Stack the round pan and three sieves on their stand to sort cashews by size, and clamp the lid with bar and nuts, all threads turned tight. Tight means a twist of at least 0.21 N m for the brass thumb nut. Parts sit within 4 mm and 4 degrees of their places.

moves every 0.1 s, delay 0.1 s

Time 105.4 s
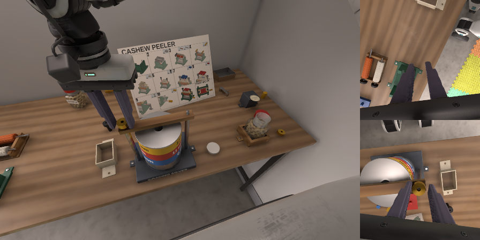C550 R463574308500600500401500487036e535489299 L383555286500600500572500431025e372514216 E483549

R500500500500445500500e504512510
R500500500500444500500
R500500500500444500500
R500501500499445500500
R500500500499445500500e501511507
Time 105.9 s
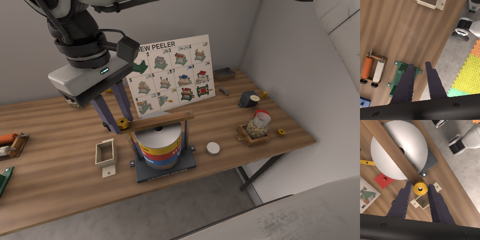C550 R463574308500600501452501412036e537497305 L383555286500600500572500431025e372514216 E483549

R500500500500445500500
R500500500500445500500
R500500500499444500500
R500500500499444500500
R500500500500445500500e502510505
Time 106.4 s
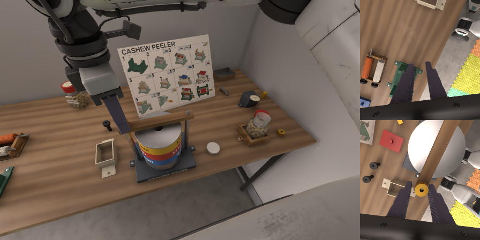C550 R463574308500600500561500421036e538504309 L383555286500600500572500431025e372514216 E483549

R500500500500445500500
R500500500500445500500
R500501500500444500500
R500500499500444500500e500508503
R500500499500445500500
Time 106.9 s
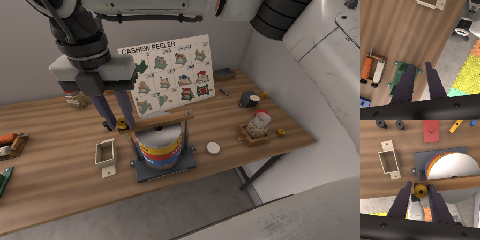C550 R463574308500600500599500513036e538510312 L383555286500600500572500431025e372514216 E483549

R500500500500445500500
R500500501500444500500
R500500500500448500500
R500500500500468500500
hold
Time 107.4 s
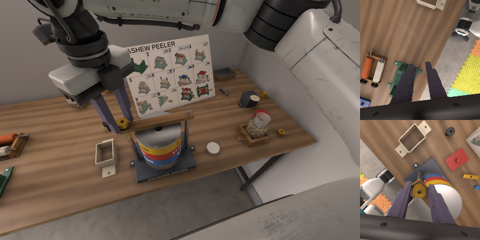C550 R463574308499600500545500589036e537515313 L383555286500600500572500431025e372514216 E483549

R500500500
R500500500500500500464
hold
hold
hold
hold
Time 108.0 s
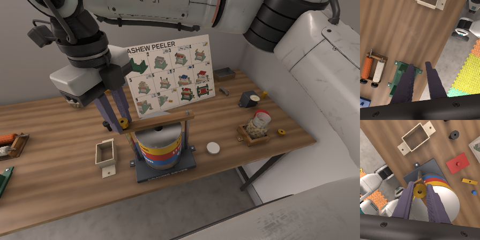C550 R463574307500600500541500591027e537515313 L383555286500600500572500431025e372514216 E483549

hold
R500500501500523500500e500493498
R500500501500546499500
R500500500500555499500
R500500500500556500500
R499500499500556500500
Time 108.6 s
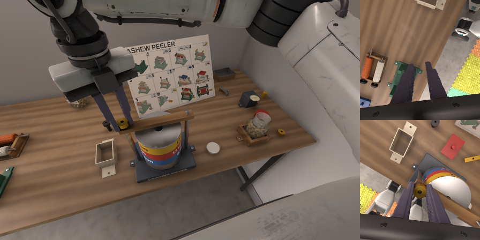C550 R463574308500600500576500565026e538512313 L383555286500600500572500431025e371514216 E483549

R499500499500555500500e499487495
R498500499500555500500
R498500499500555500500
R497500499500555500500
R496500499500556500500
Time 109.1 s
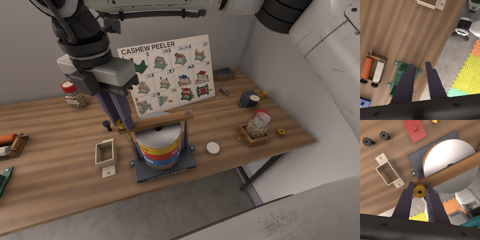C550 R463574308500600500594500466026e538507311 L383555286500600500572500431025e371514216 E483549

R496500499500556500500
R495500500500556500500e497486492
R495500500501555501500
R495500501501555501500
R495500501501556501500
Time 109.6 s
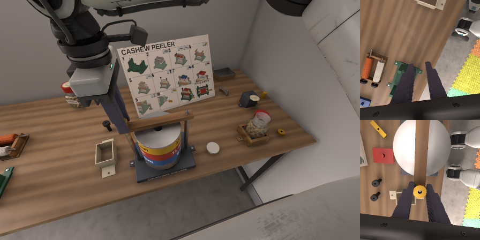C550 R464574307501600500508500400026e537500308 L383555286500600500572500431025e371514216 E483549

R495500502501556501500
R495500503501556501500e496485489
R495500503501556501500
R495499504502556500500
R496499504502555500500
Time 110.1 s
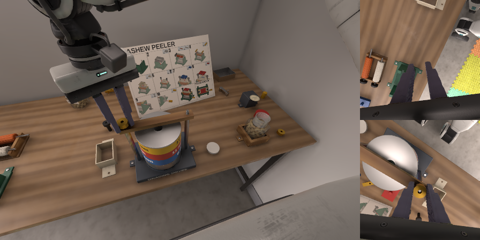C550 R464574307501600499424500435026e537493303 L383555286500600500572500431025e371514216 E483549

R496499504502555500500
R497499504502556500500
R497499504502556500500e492484482
R498499504502556500500e491484481
R498499504501556499500e491486481
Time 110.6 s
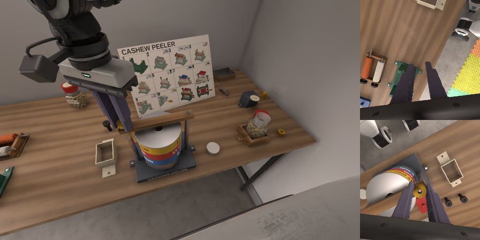C550 R463574307500600499410500543026e534486296 L383555286500600500572500431025e371514216 E483549

R499499504501552499510
R499499503501532499500
R500499503501511500500
hold
R500500500500496500500
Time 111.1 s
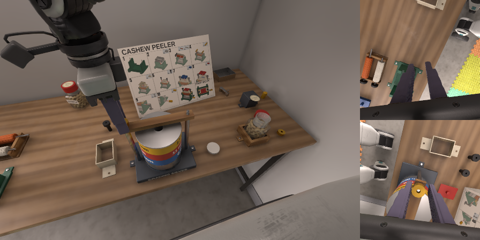C550 R463574308500600500459500591036e531482289 L383555286500600500572500431025e372514216 E483549

R500500500500477499500
R500500500500456500500
R500500500500446500500
R500501500500445500500
R500500500500445500500
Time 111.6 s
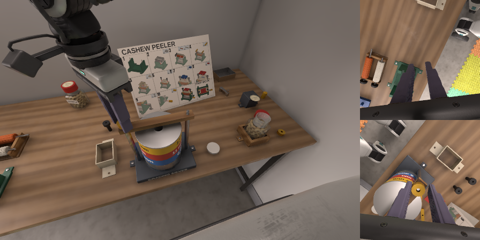C550 R463574308500600500424500565036e533485294 L383555286500600500572500431025e372514216 E483549

R500500500500444500500
R500500500500444500500
R500500500500445500500e504512510
R500500500500445501500
R500500499499445500500
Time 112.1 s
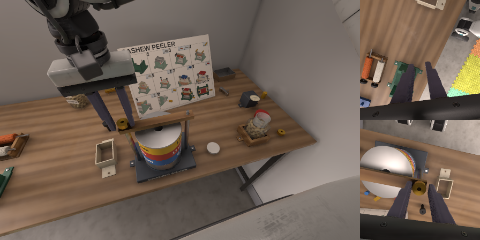C550 R463574308500600500410500457036e536493302 L383555286500600500572500431025e372514216 E483549

R500500500500445500500
R500500500500445500500e502511508
R500500500500444500500
R500501500500444500500
R500501500500445500500
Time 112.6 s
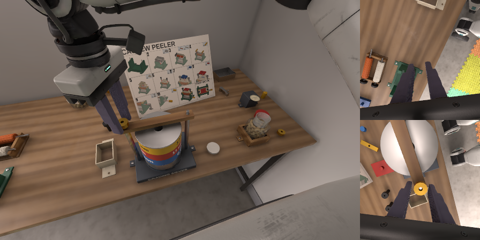C550 R463574308500600500492500400036e537500307 L383555286500600500572500431025e372514216 E483549

R500500500499445500500
R500500500499445500500e501510505
R500500500500445500500
R500500500500444500500
R500500500500444500500
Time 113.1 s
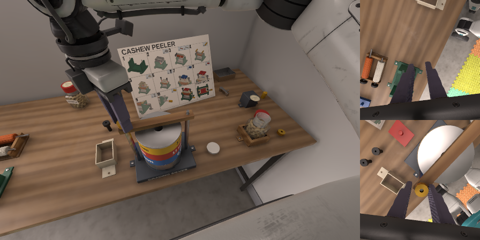C550 R463574308500600500576500434036e538506310 L383555286500600500572500431025e372514216 E483549

R500500500500445500500
R500500499500445500500e499507502
R500500500500444500500
R500500500500444500500
R500500500500445500500
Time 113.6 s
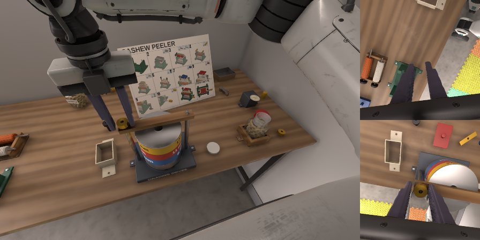C550 R463574308500600500590500543036e538511312 L383555286500600500572500431025e372514216 E483549

R500501500500449500500
R500500500500468500500
R500500500500488500500
hold
R500500500500500500464
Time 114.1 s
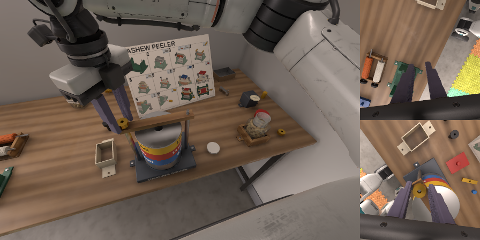C550 R463574308500600500541500591036e537515313 L383555286500600500572500431025e372514216 E483549

hold
R500500500
hold
hold
hold
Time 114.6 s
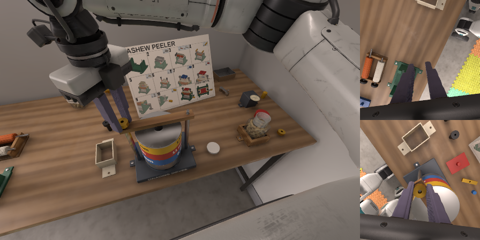C550 R463574308500600500541500591027e537515313 L383555286500600500572500431025e372514216 E483549

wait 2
R500500501500524500500e500492498
R500500501501547500500
R500500500500555500500
R500500500500555500500
R499500499500555499500
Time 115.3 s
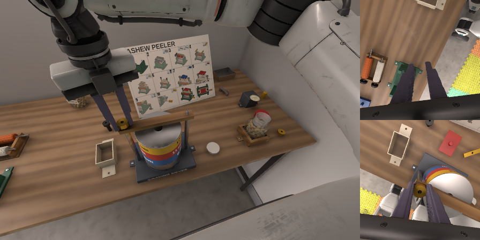C550 R463574308500600500588500547026e538512313 L383555286500600500572500431025e371514216 E483549

R499500499500555499500
R498500499500556500500
R498500499500556500500e500487495
R497500499500555500500
R496500499500555500500
